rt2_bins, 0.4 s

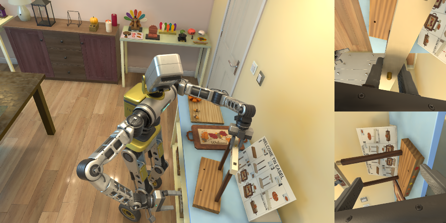R 367 -318 159, 75 62 -23, -10 -24 -97, 110. L 534 -20 383, 8 -33 -94, 97 23 0, 28. Base. Camera 498 -866 1233, -30 69 -66, 88 47 10

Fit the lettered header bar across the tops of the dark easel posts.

0 128 128 128 128 128 128 0 128 129 121 128 128 128 255 128 128 128
